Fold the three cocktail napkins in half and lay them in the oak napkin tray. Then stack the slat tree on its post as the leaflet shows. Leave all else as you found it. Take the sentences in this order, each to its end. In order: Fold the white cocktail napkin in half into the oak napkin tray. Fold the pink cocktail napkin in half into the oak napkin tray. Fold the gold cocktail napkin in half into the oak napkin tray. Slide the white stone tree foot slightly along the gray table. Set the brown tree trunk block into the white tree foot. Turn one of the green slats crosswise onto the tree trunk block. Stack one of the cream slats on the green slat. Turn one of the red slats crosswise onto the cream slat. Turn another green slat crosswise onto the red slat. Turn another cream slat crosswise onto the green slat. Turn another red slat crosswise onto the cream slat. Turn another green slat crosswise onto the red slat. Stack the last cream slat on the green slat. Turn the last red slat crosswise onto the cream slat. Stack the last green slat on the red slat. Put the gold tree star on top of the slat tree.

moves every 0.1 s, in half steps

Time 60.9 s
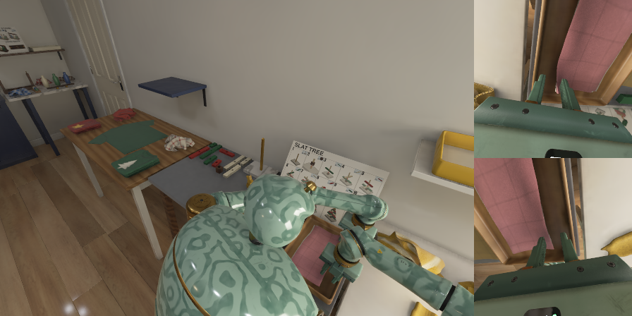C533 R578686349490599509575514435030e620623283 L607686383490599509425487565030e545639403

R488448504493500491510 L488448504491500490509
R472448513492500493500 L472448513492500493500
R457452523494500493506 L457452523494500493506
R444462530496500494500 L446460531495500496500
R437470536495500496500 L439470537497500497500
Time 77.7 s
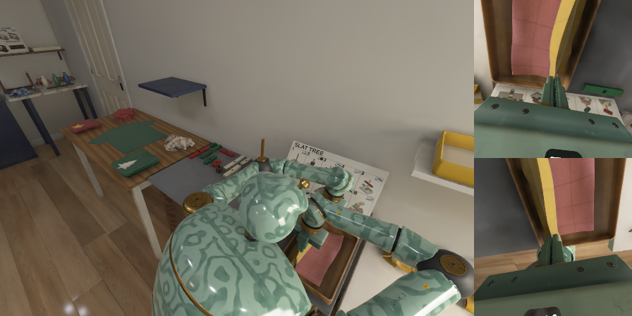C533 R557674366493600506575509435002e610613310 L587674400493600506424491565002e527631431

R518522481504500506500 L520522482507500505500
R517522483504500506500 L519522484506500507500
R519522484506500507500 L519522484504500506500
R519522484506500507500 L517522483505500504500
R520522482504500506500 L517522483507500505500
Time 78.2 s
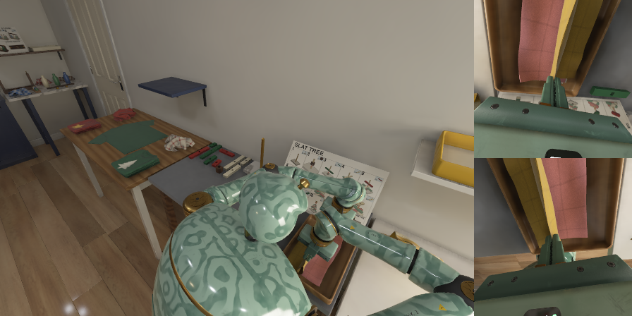C533 R563681361487599511575517436002e615620300 L592681395487599510425484564002e534633422

R517520483505500504500 L517520483505500504500
R516518485505500504500 L516518485505500504500
R514516486503500503500 L516516487503500503500
R514516486503500503500 L516514487503500503500
R516516487503500503500 L514514484503502503500
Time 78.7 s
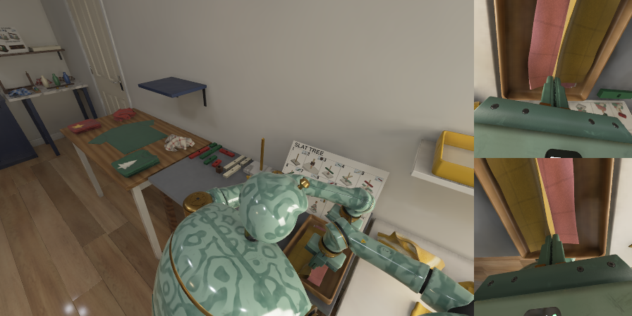C533 R567686357483598514574522437002e618625291 L596686391483598514426478563002e539636412

R514516486503500503500 L514516484503502503500
R514514486503500503500 L514514486504500501500
R513512488 L512512490504500501500
R510510491501500503500 L510508491
R507506494 L507506494502500501500
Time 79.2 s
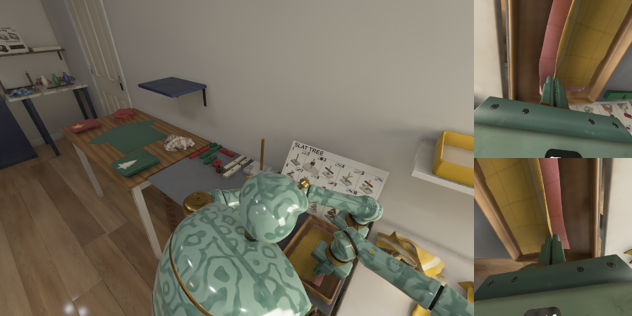C533 R571690354481597516574525437002e618629284 L600689388481597516427475563002e543638404

R503502497
L499500497
hold
hold
hold
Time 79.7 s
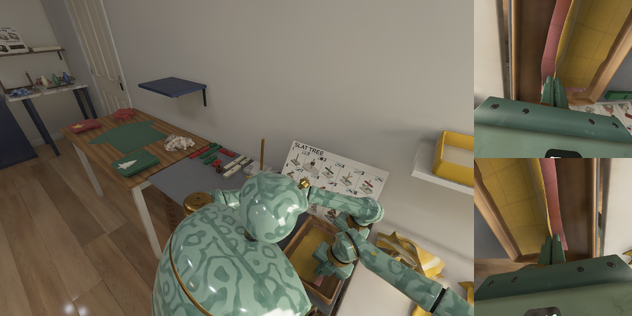C533 R571690354480597516573526437002e618629283 L600690388481597517427474563002e543639403

R498498499502500501510 L500500500500500500510
R499498497502500501509 L500500500500500500509
R501500496500502500511 L501498496499500502509
R504500495 L504498495
R507498492501500498500 L507500492
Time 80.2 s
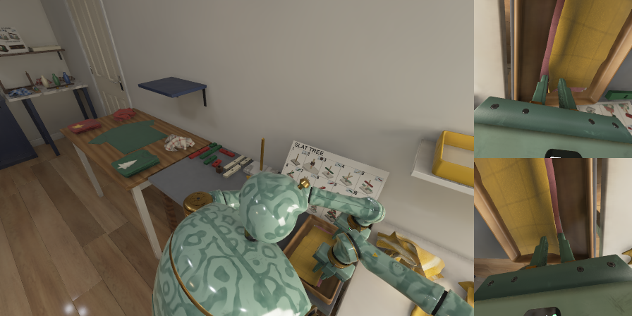C533 R572690353480597517573526436021e618629282 L601690387480597517427474563021e543639401

R511498489499500497500 L511500489499500497500
R514498486497500497503 L514498486496500494503
R516496487493500491500 L516496487493500491500
R514490486490500488500 L514490486490500488500
R508476490490500488500 L510476491490500488500
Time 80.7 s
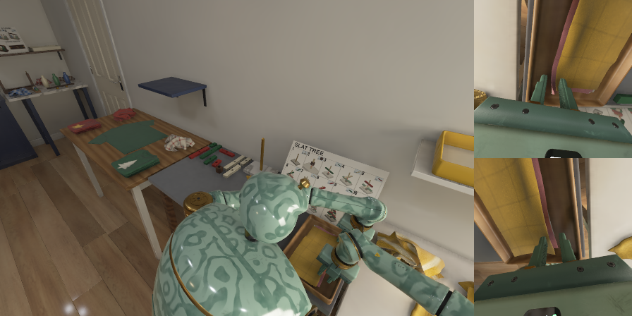C533 R576689350487598512574518435024e618626281 L605689384487598511426483564024e544639400

R504462495491500490504 L503460497492498488505
R501458496491500490500 L496448500492496488500
R502460494491500490506 L489442507491492490505
R503468491495500492500 L476440512492482493500
R506476485496500494504 L463444520494472493503
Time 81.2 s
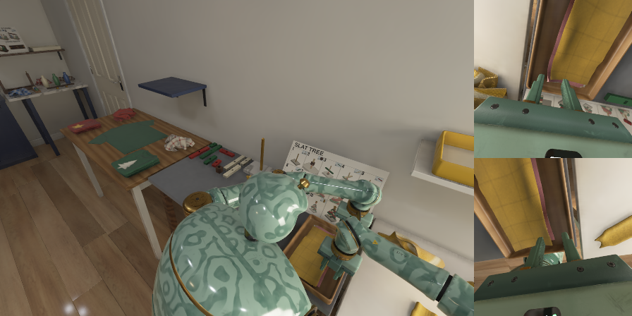C533 R577679348495600506575507435038e616618284 L602675385495600503418494558037e540632411

R507482481495500496500 L453458528495466496500
R510486480497500497503 L450470532496464499500
R513488477497500497500 L451480535496464500500
R515488471497500497500 L450486537493466502504
R515490471497500497500 L447488538489468502500
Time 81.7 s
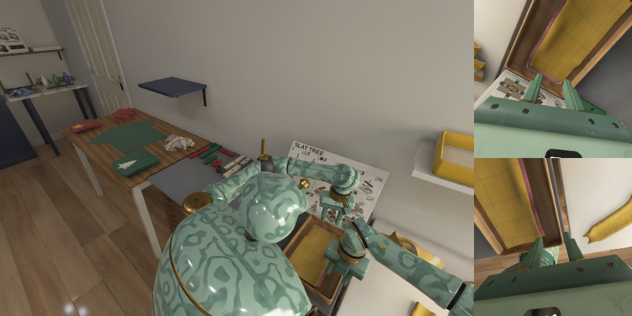C533 R580676342498600503575504434041e615615278 L589669394498600497405499530041e529626428

R515492471497500497504 L447490538486468503500
R515492471 L448490536484468503500
R515494471 L450492537484468503500
R515494471498500499500 L449494539482468502500
R515494471497500497504 L449494539482468502503
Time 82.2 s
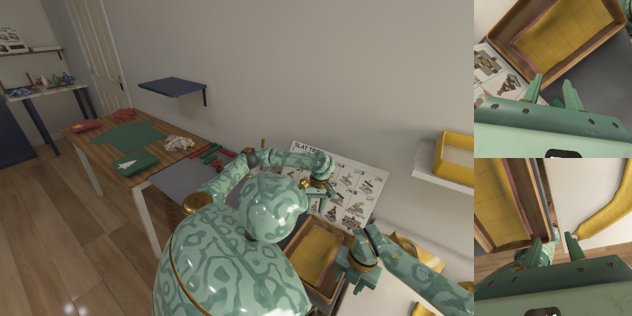C533 R584674334499600501575502434049e614615269 L576667404500598482400501501041e513626443

R514496473 L449496539482468502500
R514498475 L449496539483470500500
R512498479 L449498541484470498500
R510498480500500500504 L448498543484468498500
R510498480 L447498544484468498500
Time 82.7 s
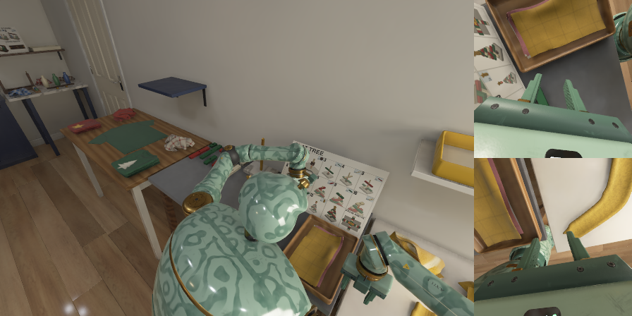C533 R588674328500600501576501434053e612616261 L563666415509594468404500472044e493630454

R510500480 L447498544484470496500
R509500482 L447498546485470494500
R508498484498500499503 L446498548485470494500
R508498484 L448500549485470494500
R508498484 L448500549486470493503
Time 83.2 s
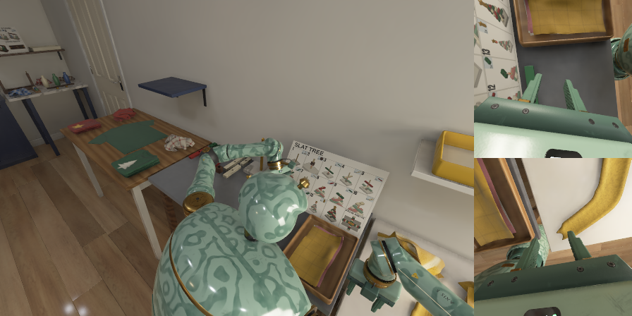C533 R590674324500600500575500434056e611618255 L549666428525588460415500447044e468634458

R506500483 L446500548486470491500
R506500485500500500503 L445500550486470491500
R505500487 L450502550486472491500
R506498489 L453502546489474489500
R503498493 L463502535493480491500
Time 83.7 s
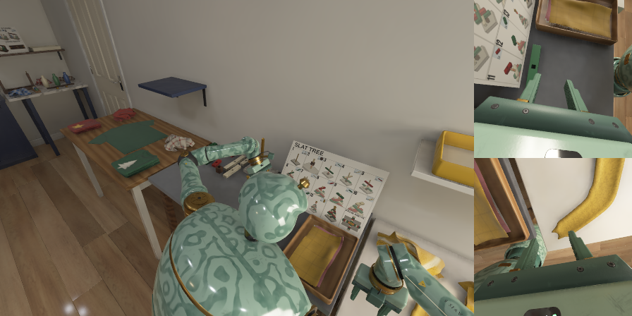C533 R592674321500600501575501434059e609620250 L536666441543580460432500427047e443638454

R502498494 L474500524494486493500
L487500512
hold
R498500499 L500500500
hold
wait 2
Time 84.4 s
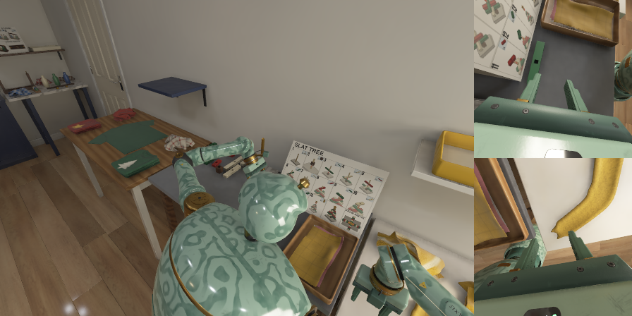C533 R592674320500600500575500434059e609620250 L533667443547579460435500424047e438638452

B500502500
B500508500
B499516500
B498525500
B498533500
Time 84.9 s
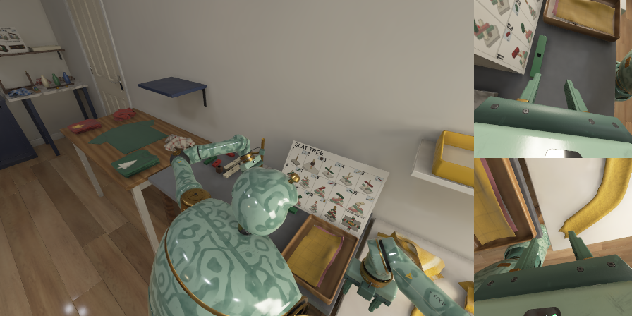C533 R587674326500600501576501434059e605620255 L528667449546579460435500424047e434638457

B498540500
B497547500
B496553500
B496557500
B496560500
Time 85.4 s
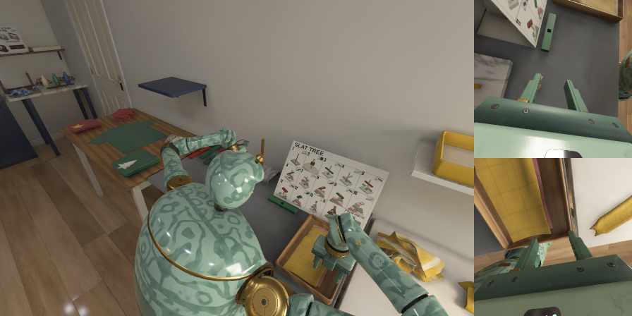C533 R569674347500600500576501434059e588620274 L511667469547579460435500424047e417638476

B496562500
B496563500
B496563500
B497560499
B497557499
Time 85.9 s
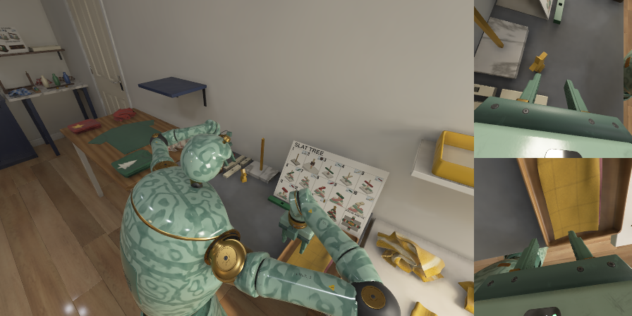C533 R548674371500600500575500434059e567620299 L490667494547579459435500424047e396638501

B497553500
B497547500
B497540500
B498533500
B498525500
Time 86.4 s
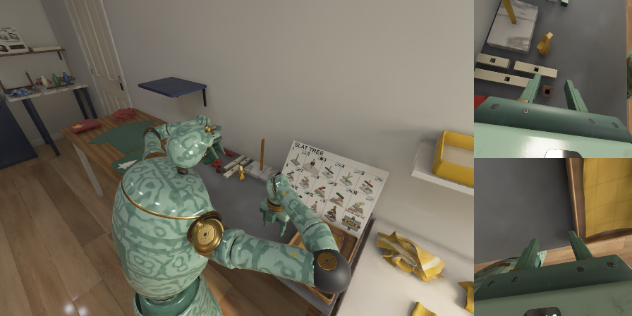C533 R534674388500600500575500434059e552620317 L476667511547579459435500424047e381638519

B499516500
hold
hold
hold
hold
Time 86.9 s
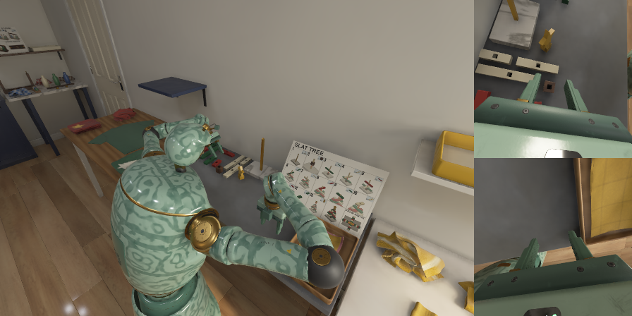C533 R533674390500600500575501434059e549620320 L474667513546579460435500424047e379638522

hold
hold
L517500506
L539502515499500497500
L564506522
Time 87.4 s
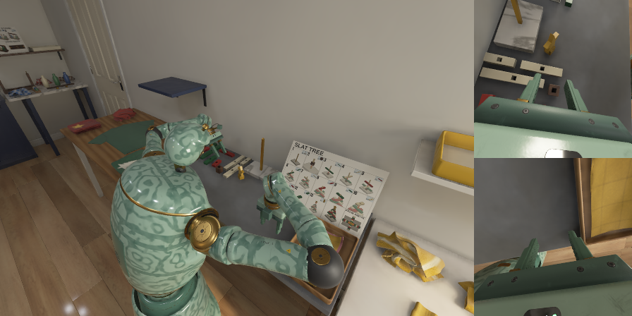C533 R533674390500600500575500434059e549620320 L480667515547578459435500424047e382638524

L583510524497500497497
L590514521498500495500
L594518516498500495500
L593522509498498495500
L593526503498498495500
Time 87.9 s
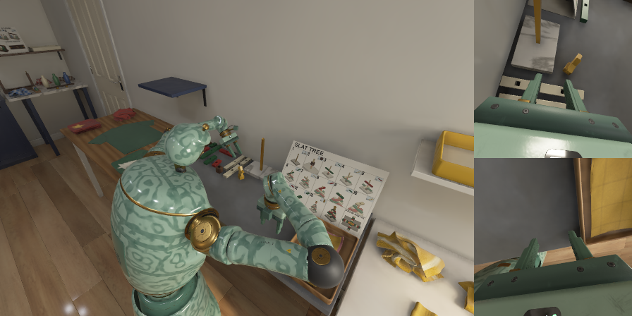C533 R533674390500600500575500434059e549620320 L504672519549575456434499425044e405642528

L592528494498498493500e580516498
L590532487498498493500e575514494
L582534481498498495500
L572536480498500495500
L554528480498500495500
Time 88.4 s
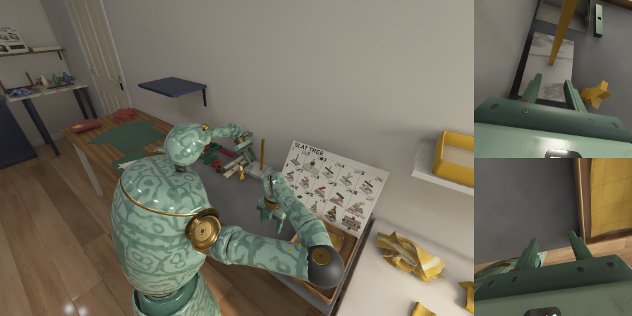C533 R533674390500600500575500434059e549620320 L525681515552572454434499425044e424647526

L535518485
L518508492
L506504496501498498500
hold
hold
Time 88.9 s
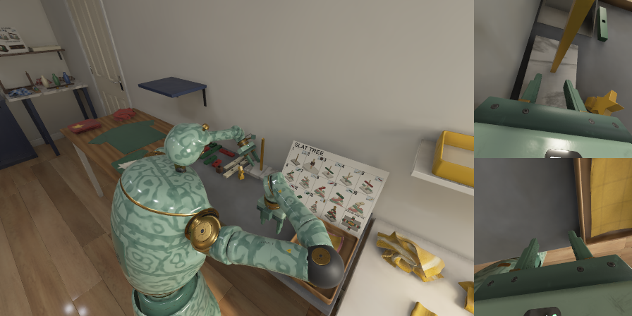C533 R533674390500600500575500434059e549620320 L529683514554571454435500424044e428649525

hold
hold
L507500494500500500497
L513502488
L523506479
L529508474500498500500
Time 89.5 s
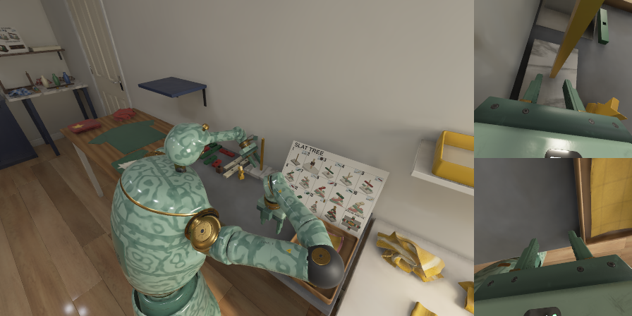C533 R533674390500600500575500434059e549620320 L532684511553571454435500424041e431650524

L531508473
L530506477
L522506481
L516504487
L507500494
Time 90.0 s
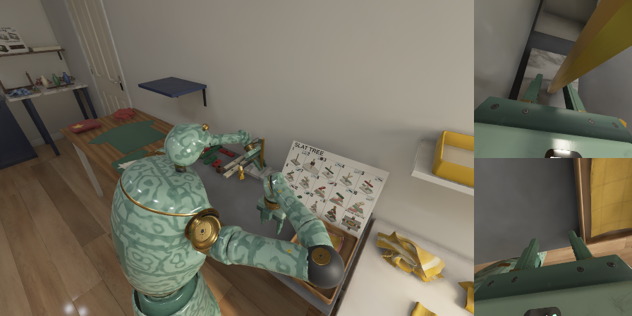C533 R533674390500600500575500434059e549620320 L539686506554571454435500424041e437651522

hold
hold
hold
L500500500500500500493
hold
L498498499500500500493
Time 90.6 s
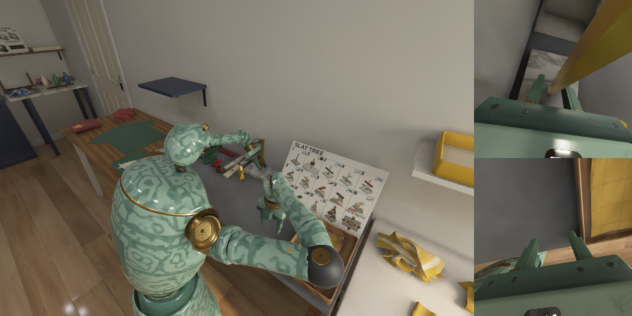C533 R533674390500600500575501434059e549620320 L539686506554571454435500424034e437651522

hold
L498498499500500500493
hold
L500498500500500500493
hold
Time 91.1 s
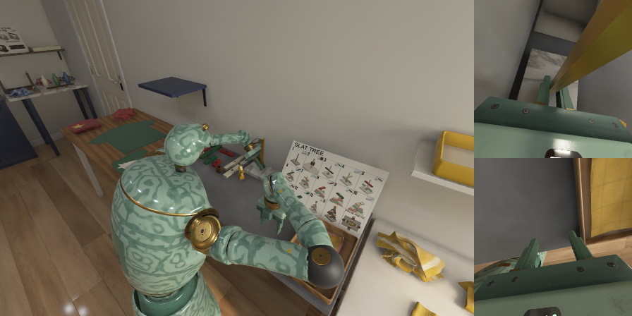C533 R533674390500600500575501434059e549620320 L539686506554571454435500424013e437651522

L500498500501500498495
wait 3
L500498500498500499495
hold
hold
L499498497
L497498497
L496498494
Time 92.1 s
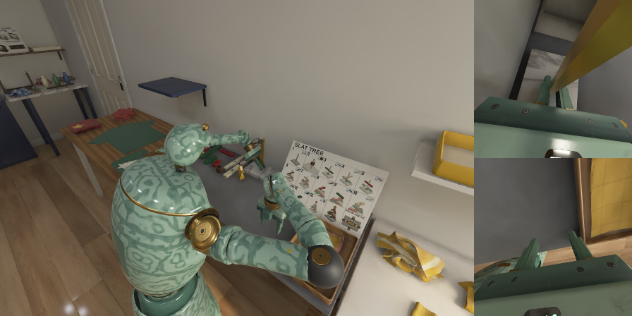C533 R533674390500600500575501434059e549620320 L539686506554571455436500423012e437651522

L493498491
L490498488
L487498484
L487498484
L487498484
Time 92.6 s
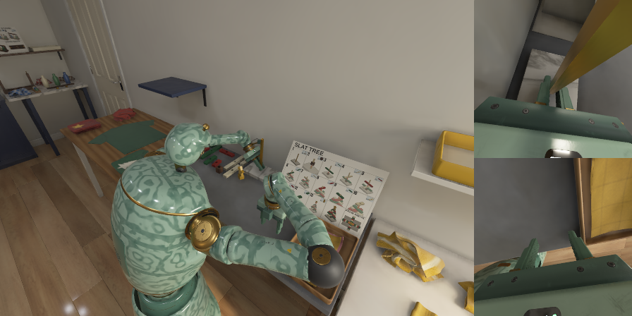C533 R533674390500600500575501434059e549620320 L537686504555570455436501423012e435651522

L488498485
L488498485
L487498482
L489498483e490490505
L490498486e494492504
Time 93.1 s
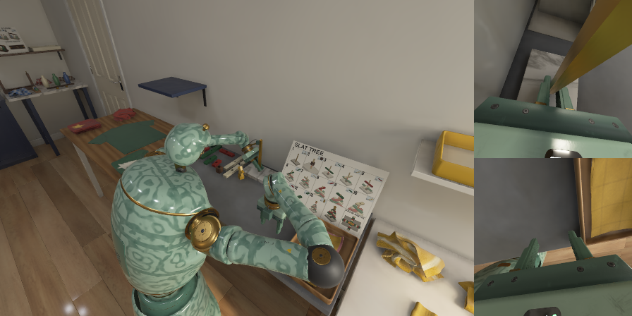C533 R533674390500600500575501434059e549620320 L535686502555570455436500423012e433651523

L492498488e495498502
Le496502500
hold
hold
hold
L498498499500500500500
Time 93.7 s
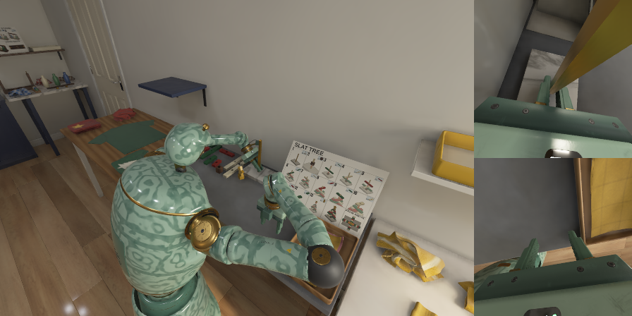C533 R533674390500600500575501434059e549620320 L535686501555570455436501423012e432650524

hold
hold
hold
L499498497500500500532
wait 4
L498498499
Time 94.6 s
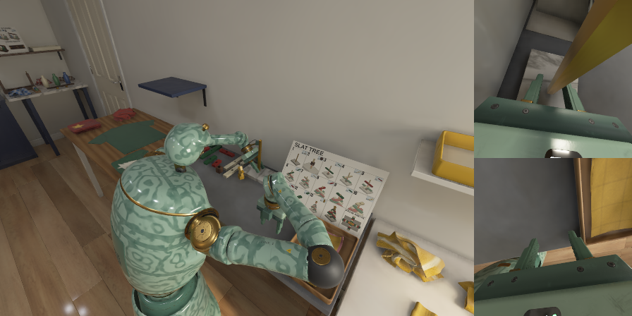C533 R533674390500600500575501434059e549620320 L535686501555570455436501423044e432650523

hold
hold
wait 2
L484494509
L466488522499500502503
L446480537
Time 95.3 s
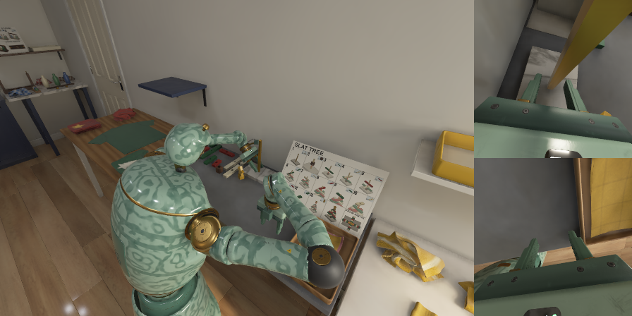C533 R533674390500600500575501434059e549620320 L531685503554571455436500423047e429650525

L432474545
L420472538501500503500
L412470525502502505500
L409472511504502506500
L407478504504502506500
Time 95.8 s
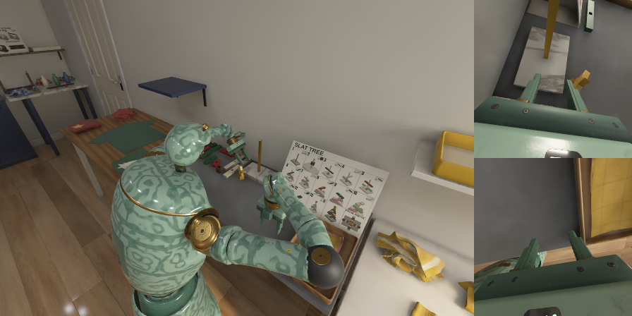C533 R533674390500600500575501434059e549620320 L511678512553573456436500423047e410646528

L403486502504502506500
L402492504504502508500
L402500504504500508500
L404508505502500505500
L409514504502502505500
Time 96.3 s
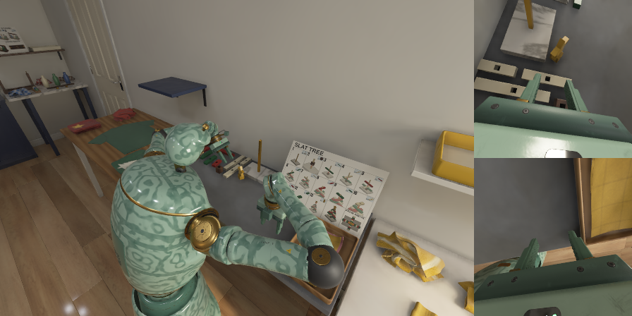C533 R533674390500600500575501434059e549620320 L486676513549577459436500423047e387642525

L416516503502502505500
L435516502
L455512500501500503500
L477506500
hold
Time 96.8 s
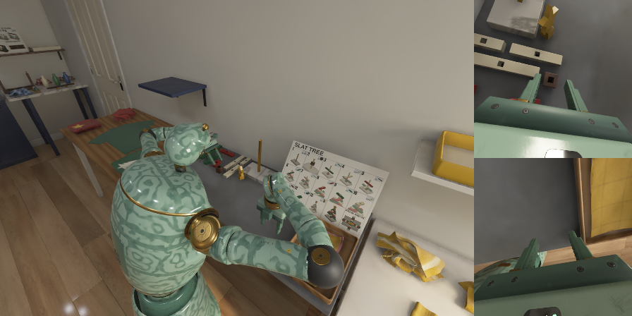C533 R533674390500600500575501434059e549620320 L471680514547579460436500423047e374640520

hold
L500500500
L500500500
L503506497500502500500
L508514496500502500496
L510522495
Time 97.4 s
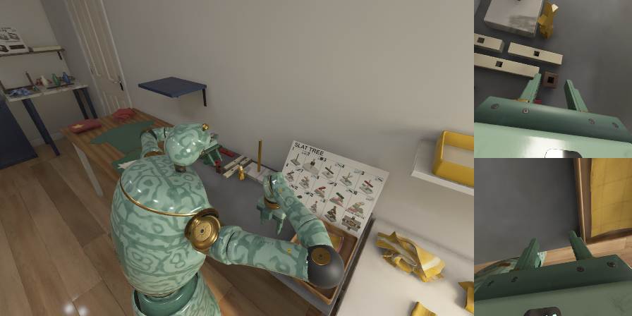C533 R533674390500600500575500434059e549620320 L472682513547579460435499424045e375640521

L511528493500502500500
L508526495
L503522497
L501518498
L501516498
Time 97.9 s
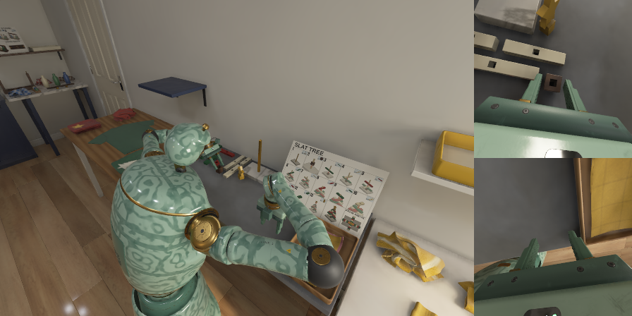C533 R533674390500600500575500434059e549620320 L474688512546579459434499424043e377642522

L501512498
L499506497
L498502499
hold
hold
hold
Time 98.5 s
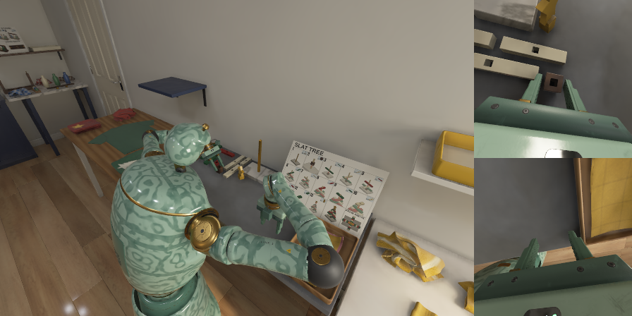C533 R533674390500600500575501434059e549620320 L474690512546579459435499424043e377643522

L501498498500500500496
hold
L500498500500500500496
L498498499500500500496
L498498499500500500496
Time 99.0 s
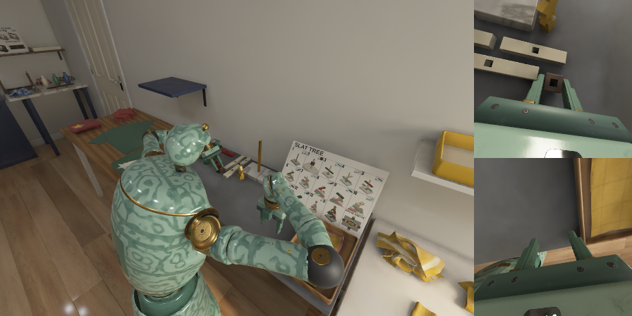C533 R533674390500600500575501434059e549620320 L474690512546579459434499424033e377643522

L500500500500500500496
L500500500500500500496
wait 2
L498500499502500501496
hold
L498500499500500500500
